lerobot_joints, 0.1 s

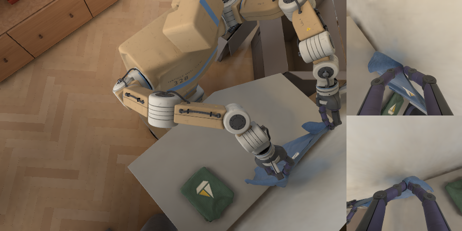R joints 142 -1 -127 59 -44 26 -79, 627 -68 1156, 69 24 -68, -21 -83 -51, 0, tips 0 -2 146, 0 9 148. L joints 140 13 -118 66 -59 14 -58, 628 180 1142, 71 -10 -70, 61 -41 68, 0, tips 0 5 147, 0 -11 147. Torso joints 389. Base. Camera 419 -358 1941, -22 17 -96, 65 76 -2
{"right_j1.pos": 142.0, "right_j2.pos": -0.6, "right_j3.pos": -127.1, "right_j4.pos": 58.7, "right_j5.pos": -44.2, "right_j6.pos": 26.1, "right_j7.pos": -79.4, "right_grip.pos": 0, "right_thumb_x.pos": 0.0, "right_thumb_y.pos": -2.3, "right_thumb_z.pos": 145.7, "right_index_x.pos": 0.0, "right_index_y.pos": 8.6, "right_index_z.pos": 148.4, "left_j1.pos": 139.6, "left_j2.pos": 12.9, "left_j3.pos": -118.2, "left_j4.pos": 66.1, "left_j5.pos": -59.3, "left_j6.pos": 14.4, "left_j7.pos": -57.6, "left_grip.pos": 0, "left_thumb_x.pos": 0.0, "left_thumb_y.pos": 5.3, "left_thumb_z.pos": 146.7, "left_index_x.pos": 0.0, "left_index_y.pos": -10.7, "left_index_z.pos": 147.4, "t1.pos": 389.5, "forward.pos": 0.0, "left.pos": 0.0, "turn_left.pos": 0.0}

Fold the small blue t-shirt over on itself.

{"right_j1.pos": 140.3, "right_j2.pos": -1.2, "right_j3.pos": -127.8, "right_j4.pos": 56.2, "right_j5.pos": -43.0, "right_j6.pos": 25.7, "right_j7.pos": -80.1, "right_grip.pos": 0, "right_thumb_x.pos": 0.0, "right_thumb_y.pos": 20.5, "right_thumb_z.pos": 131.8, "right_index_x.pos": 0.0, "right_index_y.pos": -28.2, "right_index_z.pos": 124.2, "left_j1.pos": 138.4, "left_j2.pos": 12.4, "left_j3.pos": -118.7, "left_j4.pos": 64.1, "left_j5.pos": -57.8, "left_j6.pos": 13.8, "left_j7.pos": -58.4, "left_grip.pos": 0, "left_thumb_x.pos": 0.0, "left_thumb_y.pos": -19.2, "left_thumb_z.pos": 132.0, "left_index_x.pos": 0.0, "left_index_y.pos": 25.2, "left_index_z.pos": 125.6, "t1.pos": 389.5, "forward.pos": 0.1, "left.pos": 0.0, "turn_left.pos": 0.0}
